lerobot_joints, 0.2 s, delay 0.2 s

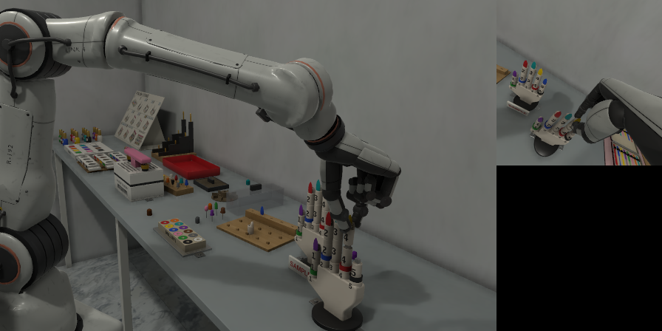R joints 68 4 100 24 57 -73, 394 -483 211, 12 -1 -99, 88 -47 11, 0, tips 19 53 176, 23 81 177, 9 64 89, -14 61 80, -31 59 72. Torso joints 354. Base. Camera -328 -705 508, 82 50 -26, 53 -85 2
{"j1.pos": 68.0, "j2.pos": 3.9, "j3.pos": 99.8, "j4.pos": 23.5, "j5.pos": 56.9, "j6.pos": -73.4, "grip.pos": 0, "thumb_x.pos": 19.1, "thumb_y.pos": 53.2, "thumb_z.pos": 175.5, "index_x.pos": 22.7, "index_y.pos": 81.5, "index_z.pos": 177.2, "middle_x.pos": 9.4, "middle_y.pos": 63.9, "middle_z.pos": 89.3, "ring_x.pos": -14.2, "ring_y.pos": 60.8, "ring_z.pos": 79.5, "little_x.pos": -31.0, "little_y.pos": 59.3, "little_z.pos": 72.0, "t1.pos": 353.5, "forward.pos": 0.0, "left.pos": 0.0, "turn_left.pos": 0.0}

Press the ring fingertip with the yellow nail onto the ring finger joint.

{"j1.pos": 68.1, "j2.pos": 4.0, "j3.pos": 100.4, "j4.pos": 24.1, "j5.pos": 56.3, "j6.pos": -73.9, "grip.pos": 0, "thumb_x.pos": 23.1, "thumb_y.pos": 70.5, "thumb_z.pos": 169.6, "index_x.pos": 25.6, "index_y.pos": 63.7, "index_z.pos": 170.6, "middle_x.pos": 9.4, "middle_y.pos": 63.9, "middle_z.pos": 89.1, "ring_x.pos": -14.8, "ring_y.pos": 60.7, "ring_z.pos": 79.9, "little_x.pos": -30.4, "little_y.pos": 59.3, "little_z.pos": 72.0, "t1.pos": 353.3, "forward.pos": -0.1, "left.pos": 0.1, "turn_left.pos": 0.0}
